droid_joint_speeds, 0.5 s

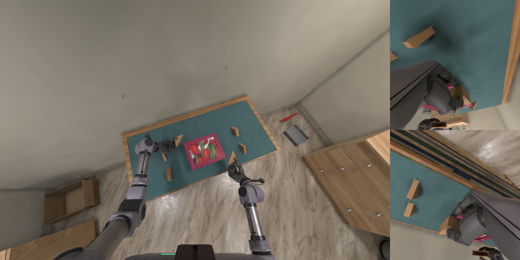R joints -30 5 105 41 -29 150, 361 -243 122, 97 23 -3, -7 21 -97, 10, tips 15 27 124, 22 60 125, 5 45 63, -12 43 56, -28 41 51. L joints 8 5 73 57 -71 111, 496 130 119, 49 -87 -4, 21 8 98, 10, tips 16 -27 124, 22 -60 125, 5 -44 63, -12 -43 56, -28 -40 51. Torso joints 628. Base. Head 0 67. Camera 217 1 956, 39 0 -92, 0 -100 0

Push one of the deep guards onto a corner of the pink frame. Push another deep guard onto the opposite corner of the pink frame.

[-0.01, -0.01, 0.00, 0.00, 0.00, -0.01, 1.00, 0.000, 0.000, 0.000, 0.000, 0.000, 0.000, 0.000, 0.000, 0.000, 0.000, 0.000, 0.000, 0.000, 0.000, 0.000, -0.01, 0.01, 0.01, 0.01, 0.00, 0.00, 1.00, 0.000, 0.000, 0.000, 0.000, 0.000, 0.000, 0.000, 0.000, 0.000, 0.000, 0.000, 0.000, 0.000, 0.000, 0.000, 0.000, 0.000, -0.001, 0.000, 0.00, 0.00]
